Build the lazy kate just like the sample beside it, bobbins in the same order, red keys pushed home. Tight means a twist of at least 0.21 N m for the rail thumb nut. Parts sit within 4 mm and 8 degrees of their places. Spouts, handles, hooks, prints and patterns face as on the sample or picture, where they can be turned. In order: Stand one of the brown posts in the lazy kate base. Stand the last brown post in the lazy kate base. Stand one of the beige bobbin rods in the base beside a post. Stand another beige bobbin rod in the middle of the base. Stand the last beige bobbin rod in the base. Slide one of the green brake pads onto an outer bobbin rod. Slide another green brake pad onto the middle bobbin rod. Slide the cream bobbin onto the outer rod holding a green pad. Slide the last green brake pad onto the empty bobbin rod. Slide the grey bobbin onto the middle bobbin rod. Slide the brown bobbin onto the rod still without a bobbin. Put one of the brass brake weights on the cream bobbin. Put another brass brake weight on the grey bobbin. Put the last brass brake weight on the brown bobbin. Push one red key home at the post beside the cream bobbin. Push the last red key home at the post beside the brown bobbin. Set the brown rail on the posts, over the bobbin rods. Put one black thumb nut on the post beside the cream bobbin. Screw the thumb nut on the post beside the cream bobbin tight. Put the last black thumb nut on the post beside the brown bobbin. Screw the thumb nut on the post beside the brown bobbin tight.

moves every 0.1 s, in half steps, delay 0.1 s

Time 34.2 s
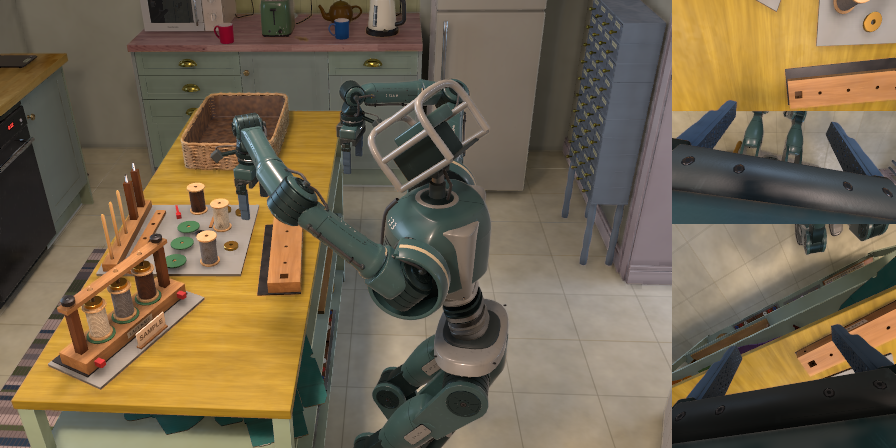C531 R505737725499600500470500405110e577693743 L442724644500600500529500596110e471683576

hold
R500494500 L500494500
R500480500e500482500 L500480500e500482500
R500464500e500464500 L500464500e500464500
R500456500e500456500 L500454500e500456500
R500456500e500456500 L500456500e500458500
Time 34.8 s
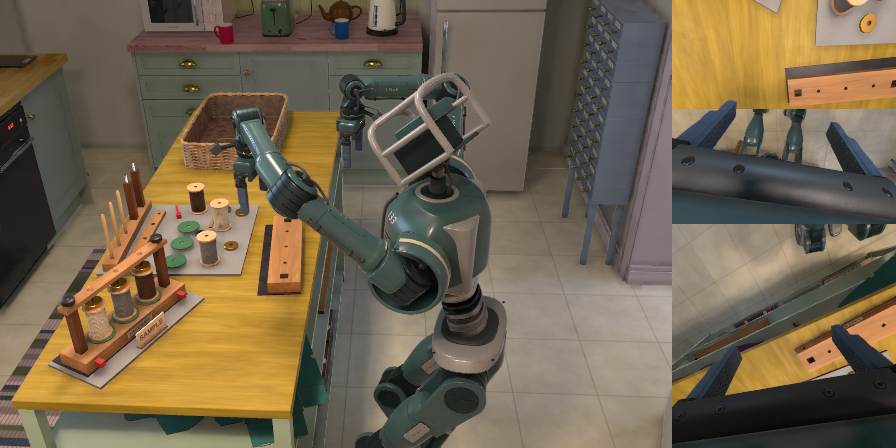C531 R505731725499600500470500405110e577689743 L442718644500600500529500596110e472679576

R500462500e500460500 L500462500e500460500
R500476500e501470503 L500476500e498468499
hold
hold
hold
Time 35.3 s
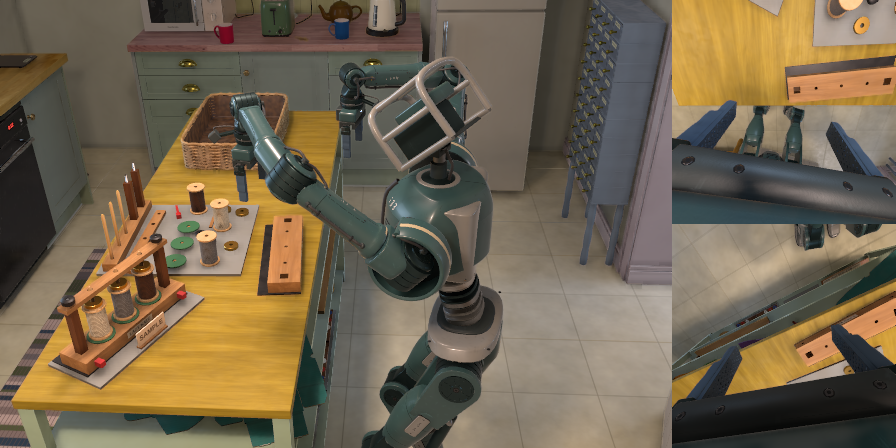C531 R505724725499600500470500405110e577680743 L442712644499600500529500596110e471670576

hold
hold
L504506476
L507512449500498500500
L510518423502494501500
L513522411502490501500
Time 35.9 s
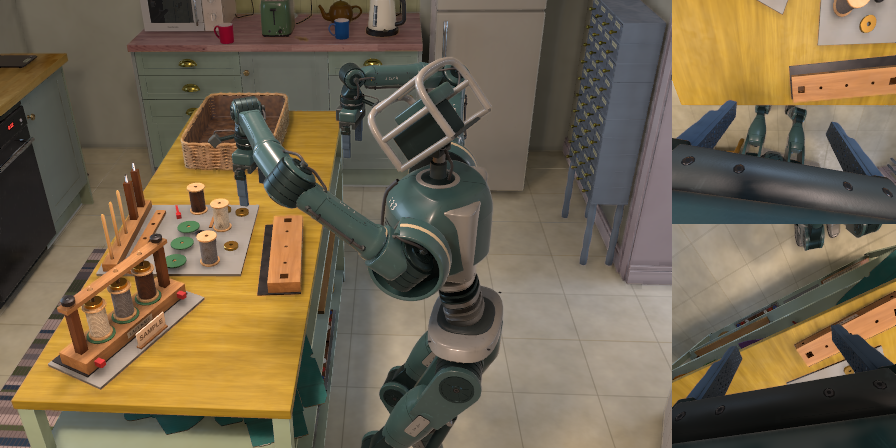C531 R505724726499600500470500405110e577680743 L443714636499600500528500596110e471670564

L515524405500488500500e513502401
L516524400498486499500e519506402
L515524397498486499500e522516402
L514526399500486500500e526522407
L514526399500486500500e530528407
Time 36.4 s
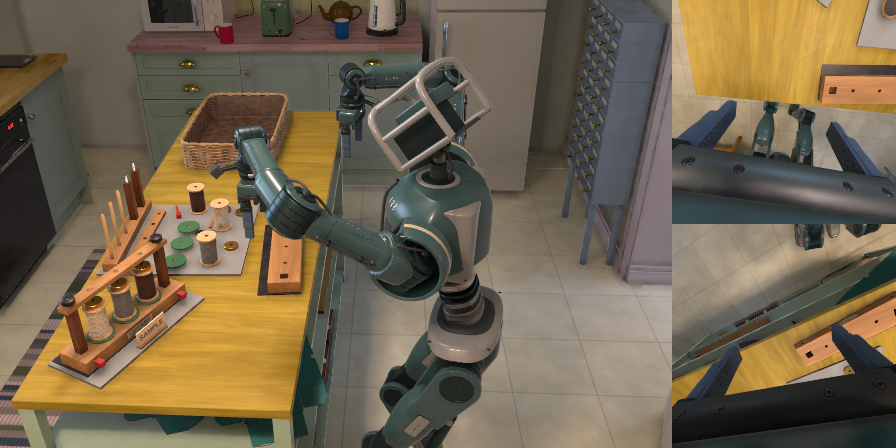C531 R505724725499600500470500405110e577680743 L447721609499600501516500599110e476674536

L514524399498486499500e532536411
L514526399498486499500e535544415
L516526400498486499500e540548418
L514526399498486499500e542556422
L514526399498486499500e544566426
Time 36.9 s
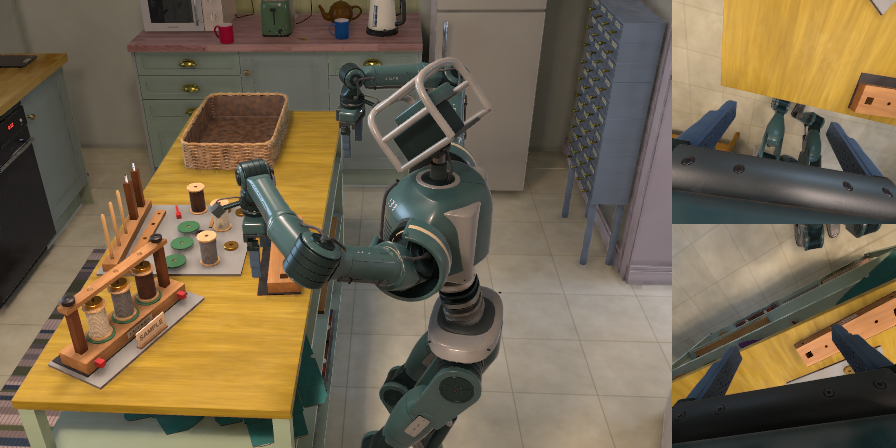C531 R505724725499600500470500405110e577680743 L451728583499600501504499600110e485683517

L514528399498486499500e547574433
L514528399499486502500e547588440
L514530399499486502500e550596447
L512528405498486499500e548586460
L509520432498490499500e530560479
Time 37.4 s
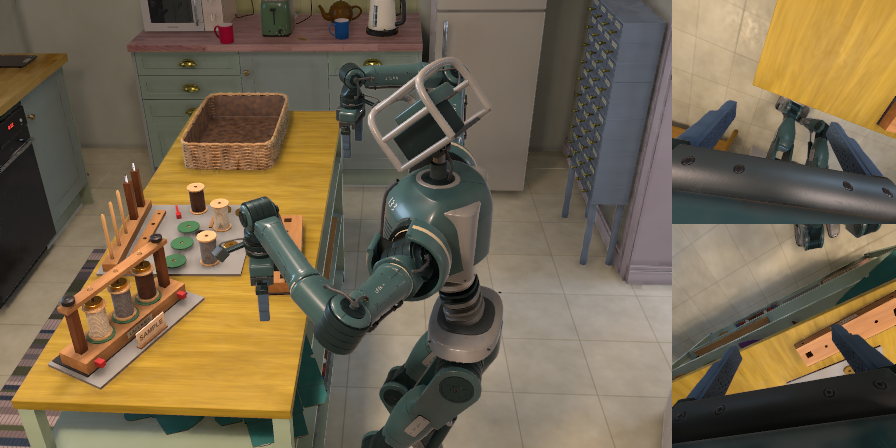C531 R505724725499600500470500405110e577680743 L455736556499600501491499600110e498706498

L505512463498494499500
L503506478
L502506479498496499500
L502508479
L502506479500498500500
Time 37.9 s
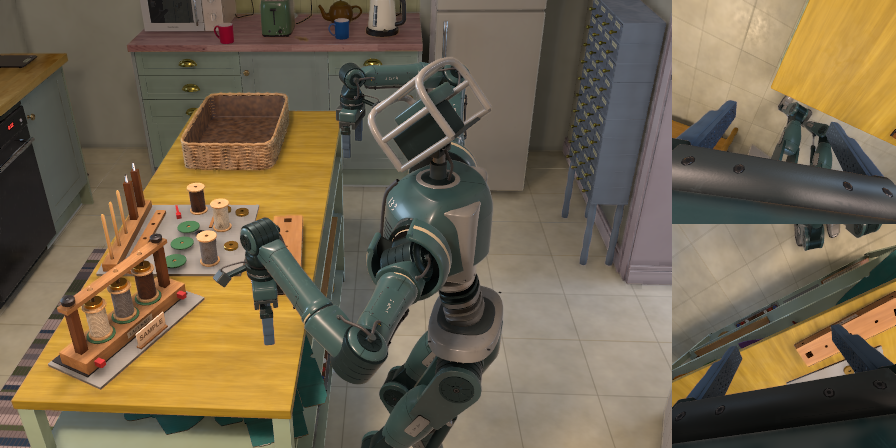C531 R505724726499600500470500405110e577680743 L457740544500600501485499599110e504717495

Re500500500 L502506479499496502500e516508494
L503508478e520502492
Re500498500 L507514468498496499500e530504491
L507518464498494499500
L504514476
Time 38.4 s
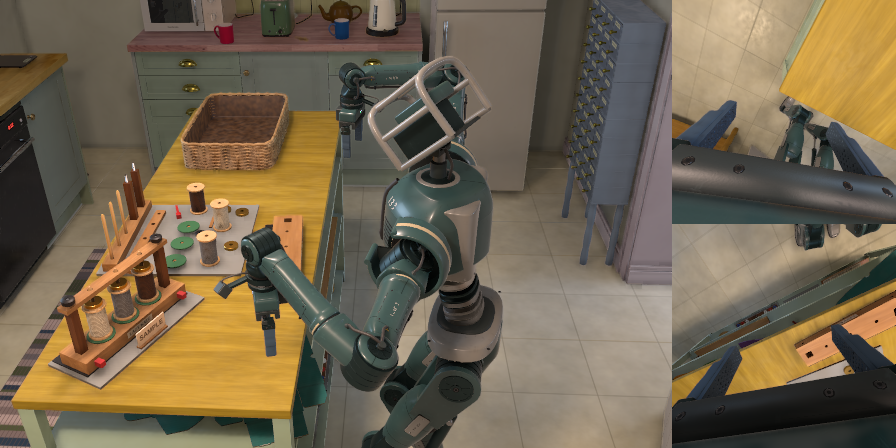C531 R505724726499600500470500405110e577680743 L458742538500600500482500598110e509720493

hold
hold
hold
hold
R499500502500502500500
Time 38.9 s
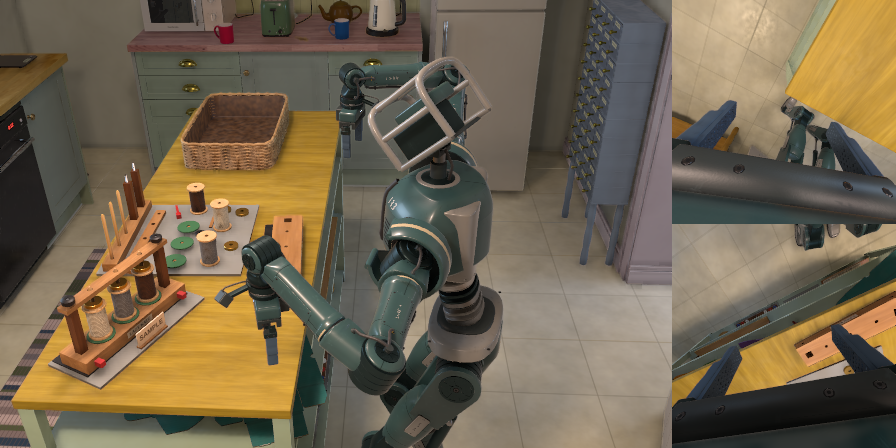C531 R505724725499600500470500405110e577680743 L458744535500600500480500598110e512721492

R500500507501506503500
R498498513502514504500
R497498519501522506500
R496498528502530508500e514504497
R495498537503538509500e519502496
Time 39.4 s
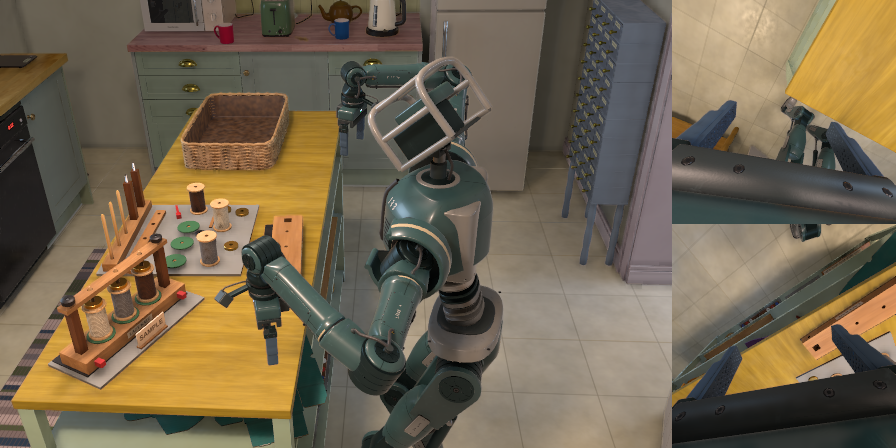C531 R504724729496600501457499410110e579681743 L458744535500600500480500598110e512721492

R496496546504544512500e518504498
R496496553503550514500e523510501
R498498558502556516500e524512499
R500498565502562518500e527514499
R503498572501568520500e529516500
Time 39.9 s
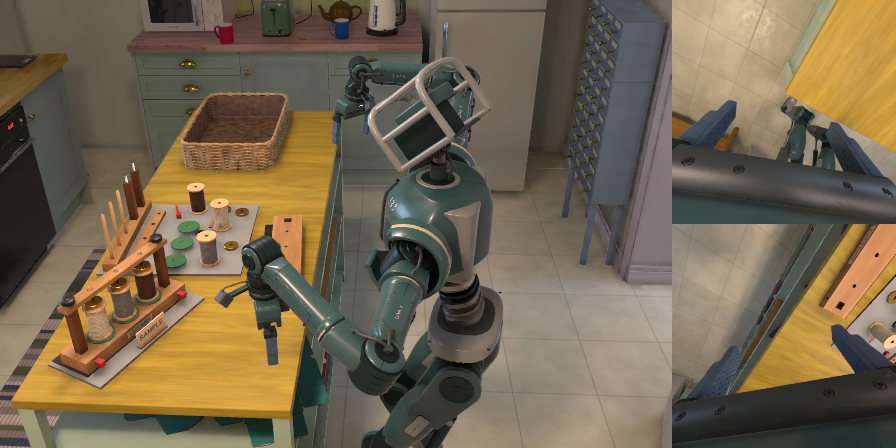C531 R503723745484598509417491445110e586684743 L458744535500600500480500598110e511721492

R507500577499572523500e529520500
R509502580496574524500e529522500
R512504584495578526500
R515508586494580527500
R521512588493582529500e528530502
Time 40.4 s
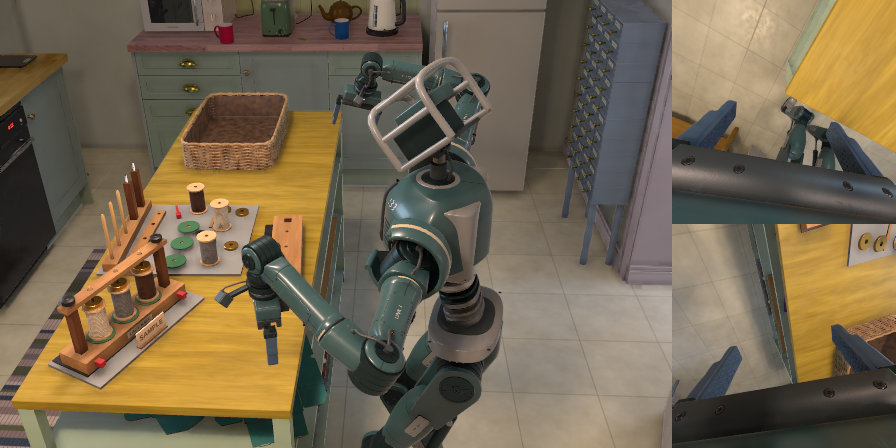C531 R506724768472593522406468515110e594690743 L458744535500600500480500598110e511721492

R524514588492582531500e524536504
R524518588490584534500e519534503
R523522585490582534500e518534502
R524526583490580534500e511534505
R525528579489576536500e511536505
